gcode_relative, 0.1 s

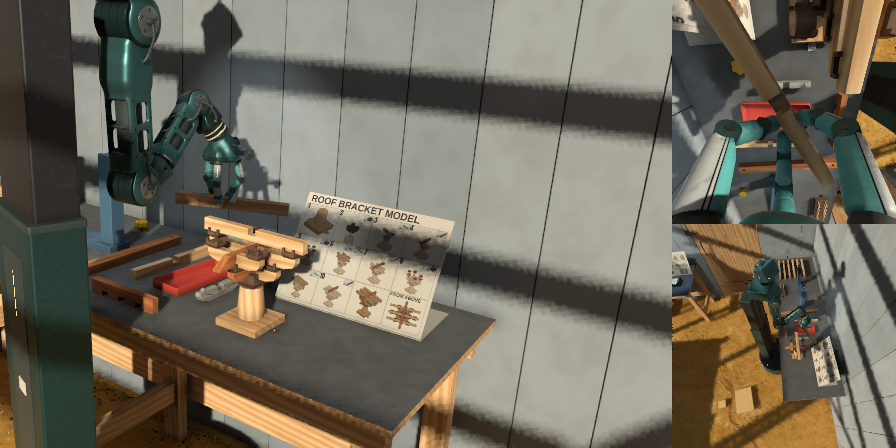R 345 59 269, 0 -3 -100, -96 27 -1, 17, tips 0 -13 150, 22 12 153, -11 7 149. Base. Camera -513 -1314 696, 65 71 -29, 75 -66 7

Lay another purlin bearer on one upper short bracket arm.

G91 G1 X3.7 Y-22.1 Z7.8 A-0.2 B0.3 C-4.2 S2.6
